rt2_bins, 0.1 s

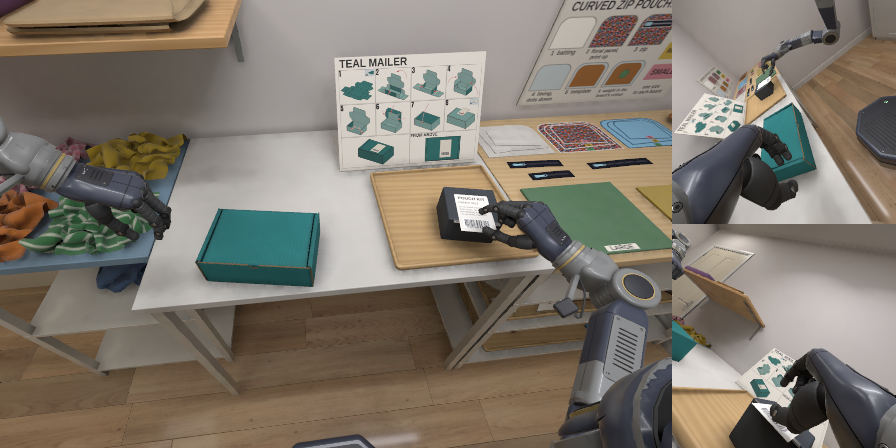R 492 -365 941, 71 45 -54, 46 29 84, 16, tips 15 25 125, 15 68 125, 7 43 74, -10 40 66, -21 39 59. L 494 280 996, 1 -7 -100, -4 100 -7, 28, tips 15 -25 124, 23 -68 126, 6 -68 126, -10 -40 66, -21 -39 60. Base. Head -7 49. Camera 111 -9 1411, 65 -8 -75, -12 -99 0

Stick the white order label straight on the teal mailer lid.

0 128 127 120 129 126 128 214 128 128 128 128 128 128 128 128 128 128 128 128 128 128 128 128 128 128 128 128 128 181 128 128 128 128 128 128 128 128 128 128 128 128 128 128 128 128 128 128 128 128
